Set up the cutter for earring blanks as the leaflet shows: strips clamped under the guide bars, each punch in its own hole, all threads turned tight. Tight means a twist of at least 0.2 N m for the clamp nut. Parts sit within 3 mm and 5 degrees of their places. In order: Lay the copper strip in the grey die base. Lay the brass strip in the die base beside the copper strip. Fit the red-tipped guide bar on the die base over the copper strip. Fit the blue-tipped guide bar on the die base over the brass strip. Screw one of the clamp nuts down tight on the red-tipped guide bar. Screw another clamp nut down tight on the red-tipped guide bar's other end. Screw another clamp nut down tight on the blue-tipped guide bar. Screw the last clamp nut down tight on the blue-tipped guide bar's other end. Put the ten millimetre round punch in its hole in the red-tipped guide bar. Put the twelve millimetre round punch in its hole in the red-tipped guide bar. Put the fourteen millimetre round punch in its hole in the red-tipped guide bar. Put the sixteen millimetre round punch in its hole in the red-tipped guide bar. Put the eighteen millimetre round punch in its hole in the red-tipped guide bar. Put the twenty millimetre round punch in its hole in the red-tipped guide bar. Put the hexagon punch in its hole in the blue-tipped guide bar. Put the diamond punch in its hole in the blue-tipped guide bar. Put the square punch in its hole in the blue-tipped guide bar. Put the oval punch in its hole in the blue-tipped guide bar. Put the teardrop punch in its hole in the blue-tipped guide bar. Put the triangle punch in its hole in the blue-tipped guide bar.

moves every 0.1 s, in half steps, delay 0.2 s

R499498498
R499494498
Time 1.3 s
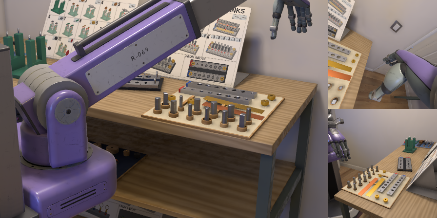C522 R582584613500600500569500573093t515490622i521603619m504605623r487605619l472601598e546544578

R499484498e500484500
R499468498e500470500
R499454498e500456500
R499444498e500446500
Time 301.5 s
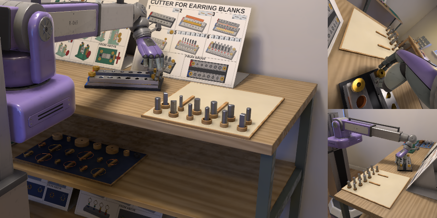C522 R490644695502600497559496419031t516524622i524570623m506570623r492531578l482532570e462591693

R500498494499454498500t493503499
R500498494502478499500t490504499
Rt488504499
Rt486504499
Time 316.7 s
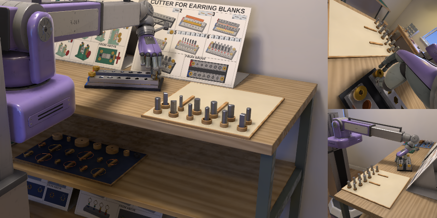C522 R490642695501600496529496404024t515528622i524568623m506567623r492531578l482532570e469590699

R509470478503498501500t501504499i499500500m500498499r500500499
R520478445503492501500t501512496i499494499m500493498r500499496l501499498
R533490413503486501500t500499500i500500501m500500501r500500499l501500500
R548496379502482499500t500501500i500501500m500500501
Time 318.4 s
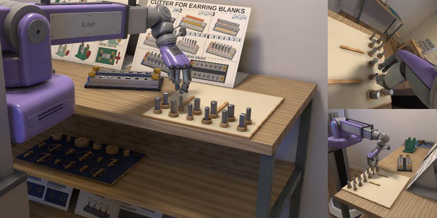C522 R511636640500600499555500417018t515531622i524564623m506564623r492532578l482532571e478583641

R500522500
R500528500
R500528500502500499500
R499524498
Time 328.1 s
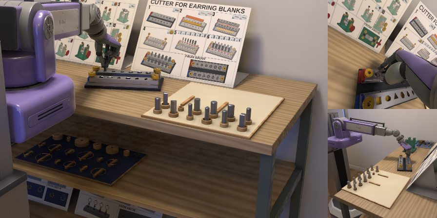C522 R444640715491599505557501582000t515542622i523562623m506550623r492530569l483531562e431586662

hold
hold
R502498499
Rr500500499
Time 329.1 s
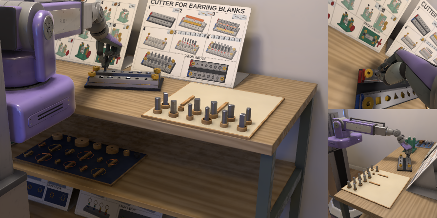C522 R444640715488599503557504582000t515542622i524562623m506550623r492530570l483531563e432586664

R501506497
R501506497
hold
hold
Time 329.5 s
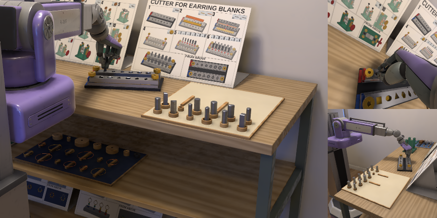C522 R444641715488599503557504582000t515543622i524562623m506550623r492530570l483531563e432587664

hold
R500500500t501506498i499496500m500497499l501500500
Rt501507497r500499497l501500499
R501500497t501508497i499496499m500496498r500499496l501500498
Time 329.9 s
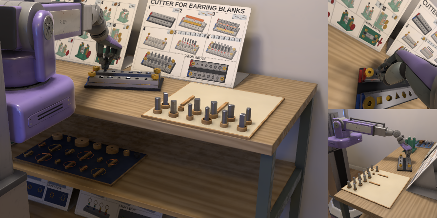C522 R444641715488599503557504582000t515543622i524562623m506550623r492530570l483531563e432587664

Rl501500498
R501500497r500500496
R499500498l501500499
hold
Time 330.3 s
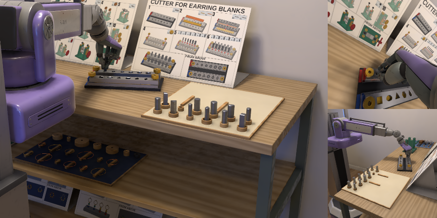C522 R444641715488599503557504582000t516543622i524562623m506550623r492529567l483531560e432587664

hold
hold
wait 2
R501498497
R501496497
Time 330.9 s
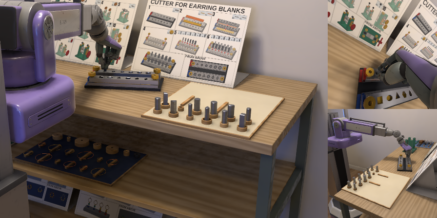C522 R444642715488599503557504582000t516543622i524562623m506550623r492529566l483531559e432587664

R501492497t500506498
R501490497t500504498i500497499m500498499r499500500l501500502
R501490497t500506498r499500501
R502490499l501501503
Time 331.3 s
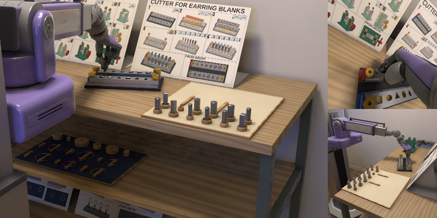C522 R444641714488599503557504582000t516543622i524562623m506550623r492529566l483531559e432587663

Rr500500501
hold
hold
R501500497497494503500
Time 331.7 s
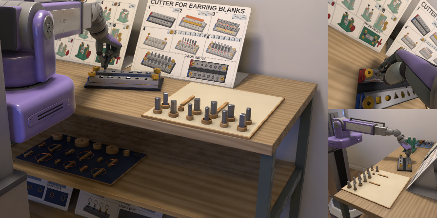C522 R444640715488599503557504582000t516543622i524562622m507550623r492530568l483531561e432585664

R504502499494488507500
R504502499494482507500
R504502499497478503500
R502502499498484501500
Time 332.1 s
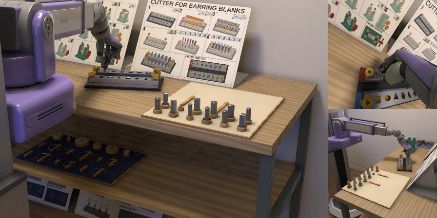C522 R444640715486599499552508585000t516543622i524562622m507550623r492529569l483531561e434585664

R502504499500496500500
R501502497500512500500
R500500496501522502500
R499500496501528502500
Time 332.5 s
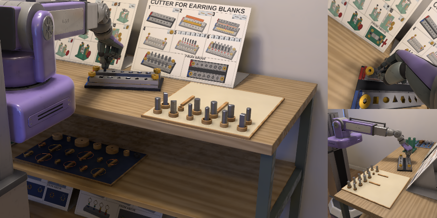C522 R444641715485599497546509588000t516543622i524562622m507550623r492529569l483531561e437586665

R499500498500530500500
R499500498500530500500
R499498498500526500500
R501500497500506500500
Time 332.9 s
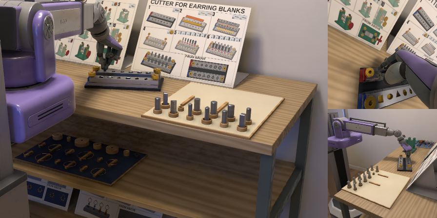C522 R444642715484599500562510578000t516543622i524562622m507550623r492529569l483531561e433586666

R502500499499484498500
R504500499500472500500
R501500497500470500500
R504500499502472499500
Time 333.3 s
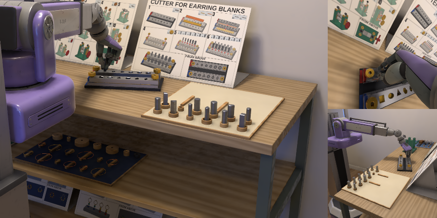C522 R444642715485599500562510578000t516543622i524562622m507550623r492529569l483531561e432586666

R504500499502474499500
R504498499500482500500
R501498497
hold
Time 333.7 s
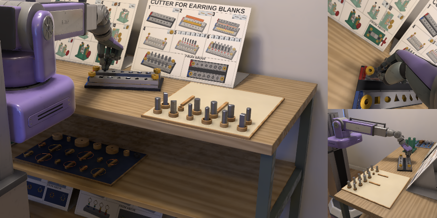C522 R444642715485599497546509588000t516543622i524562622m507550623r492529569l483531561e436587665

hold
hold
R501500497501506502500
R501500497501510502500
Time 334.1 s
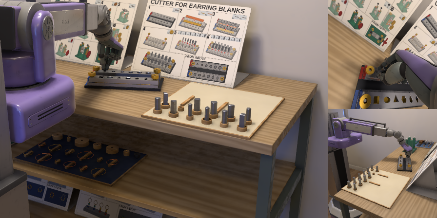C522 R444642714485599497545509589000t516543622i524562622m507550623r492529569l483531561e437587665

R499502498500514500500
R499502498500516500500
R499502498500514500500
R501502497500510500500
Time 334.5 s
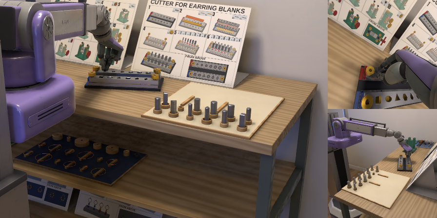C522 R444643714485599498551510585000t516543622i524562622m507550623r492529569l483531561e436587665

hold
hold
hold
Rt500503499i499498500m500499499l500500501
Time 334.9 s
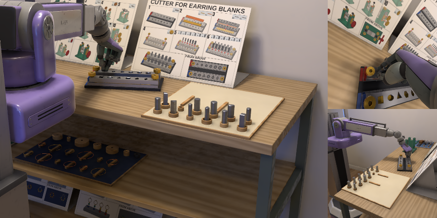C522 R444644714484599499556510582000t516543622i524562622m507550623r492529569l483531561e434588666

Rt500499500i500499500m500499500r500500501l500500501
Ri500501500m500501500r501500500l501500500
Rr500500499l501500500
Rt500499500i500501500m500502500r500500499
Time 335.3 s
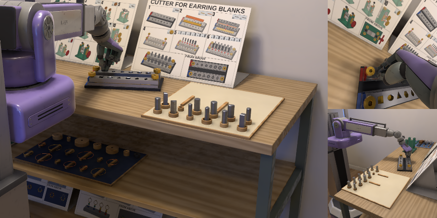C522 R444644714484599499556510582000t516542622i524563623m507550623r492529569l482531562e434588666

Ri500501500m500502500
Rt500495500i500505500m500505500r499500500
Rt499492500i500507500m500509500r499500503l500500502
Rm500509500r499502505l499501504
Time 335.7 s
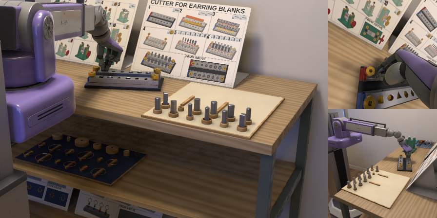C522 R444644714484599499556510582003t516541622i524564623m507553623r492530569l483531561e434588666

Rt499495500i499502500m500508500r499502505l500501505
Ri499499500m499506500r500501503l500502504
Rr500500503l500501502
Ri500498500m500503501r500500502l500501502
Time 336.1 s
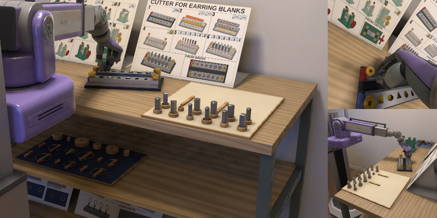C522 R444643714484599499556510582018t515533622i524571623m507562622r491531574l482532566e434588666

Ri500497500r500500503l500500504
Ri500497500m500501501
Ri500497500m500501501r500500501l500500501
Ri500497500l500500501
Rt500497500i501500500m500504501
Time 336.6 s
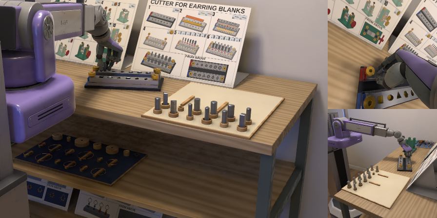C522 R444643714485599499556510582018t515532622i524567623m506564622r491531578l482532570e434588665

R499496498i500501500
R499490498i500501500
R501482497
R501472497i500499500m500499500
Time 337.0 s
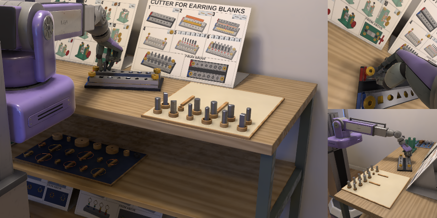C522 R444643714485599499556510582020t515530622i524566623m506565623r491531578l482532570e434587665

R502466499
R502464499m500498499
R507466495
R515470490
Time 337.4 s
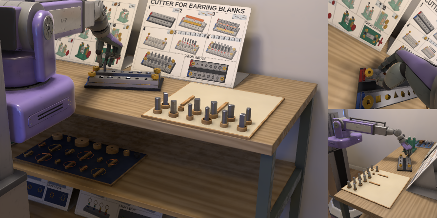C522 R444639714485599499556510582021t515530622i524565623m506567623r491531578l482532570e434584665

R539480479501494497500
R564492465501488497500
R594498449501484497500
R618498434500480496500
